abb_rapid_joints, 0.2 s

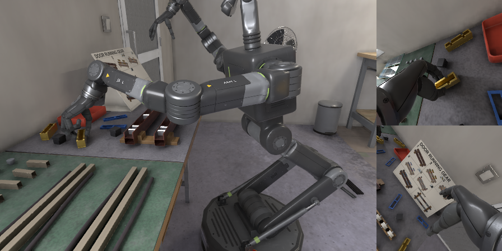R joints 33 103 30 93 103 -103 9, 341 -500 1163, 0 0 -100, 100 0 0, 96, tips 15 -12 123, 21 106 124, 4 106 125, -13 107 122, -28 104 102. L joints 95 11 -72 59 46 -80 54, 713 67 882, 0 0 -100, -99 -16 0, 21, tips 15 -27 125, 24 -64 125, 7 -64 126, -10 -40 66, -21 -39 60. Torso joints 173. Base. Camera 498 843 1196, -19 -90 -38, -98 22 -3
T_ROB_R: MoveAbsJ [32.5,102.6,29.5,93.0,103.2,-103.5,9.3], vmax, fine, tool0;
T_ROB_R: g_MoveTo 96.0;
T_ROB_R: Set_thumb [14.9,-12.0,123.1];
T_ROB_R: Set_index [21.1,105.6,124.2];
T_ROB_R: Set_middle [3.9,106.3,125.3];
T_ROB_R: Set_ring [-12.6,106.7,121.6];
T_ROB_R: Set_little [-28.2,104.3,102.2];
T_ROB_L: MoveAbsJ [94.9,11.0,-71.6,59.2,46.2,-80.1,54.3], vmax, fine, tool0;
T_ROB_L: g_MoveTo 21.4;
T_ROB_L: Set_thumb [15.2,-27.3,124.5];
T_ROB_L: Set_index [23.9,-63.6,125.5];
T_ROB_L: Set_middle [6.6,-63.8,125.6];
T_ROB_L: Set_ring [-9.6,-40.2,66.1];
T_ROB_L: Set_little [-21.5,-39.0,60.0];
Set_torso [172.8];
Set_base [0.0,0.0,0.0];

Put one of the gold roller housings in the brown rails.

T_ROB_L: g_MoveTo 4.4;
T_ROB_L: Set_thumb [17.2,-50.3,117.5];
T_ROB_L: Set_index [21.9,-52.6,122.5];
T_ROB_L: Set_middle [5.6,-53.8,121.6];
T_ROB_L: Set_ring [-9.6,-40.2,63.2];
T_ROB_L: Set_little [-20.4,-39.0,57.1];
